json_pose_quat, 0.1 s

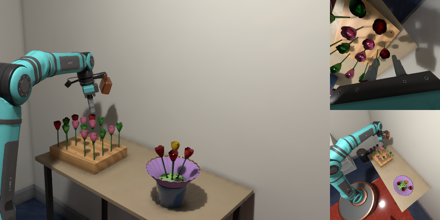R 778 108 200, 11 -13 -99, 77 64 0, 39. Base. Camera -539 -761 735, 88 34 -32, 38 -93 6
{"arm": {"position": [0.778, 0.108, 0.200], "rotation": [0.077, 0.420, 0.903, -0.038], "gripper": 0.039}, "base": [0.000, 0.000, 0.000]}

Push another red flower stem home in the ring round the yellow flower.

{"arm": {"position": [0.778, 0.107, 0.196], "rotation": [0.078, 0.421, 0.903, -0.036]}}
